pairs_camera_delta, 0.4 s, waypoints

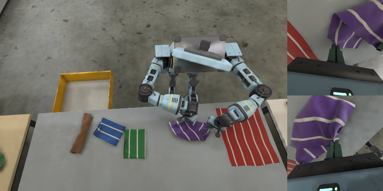R 310 172 1159, 6 45 89, -71 -61 35, 2. L 470 222 1124, -7 39 92, -85 -50 15, 3. Base. Camera 2000, -5 -45 -89

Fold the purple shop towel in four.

R: position x=-33 y=-19 z=-36 rotation rx=-2.2 ry=-2.8 rz=-10.9 grip=-2 | L: position x=+6 y=-28 z=-33 rotation rx=-2.7 ry=+5.7 rz=+11.2 grip=+2 | base forward=+0 left=+0 turn_left=+0.0
